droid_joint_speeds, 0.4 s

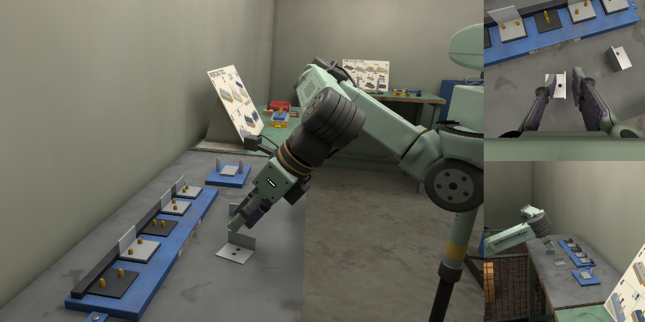R joints 43 115 -76 128 -94 99 113, 660 98 62, 51 -26 -82, -45 -89 0, 28. Torso joints 580. Camera 660 678 364, 1 -95 -32, -100 -2 3

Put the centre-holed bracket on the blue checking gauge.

[0.00, -0.05, -0.11, 0.07, -0.10, -0.06, 0.04, 0.85, 0.000]
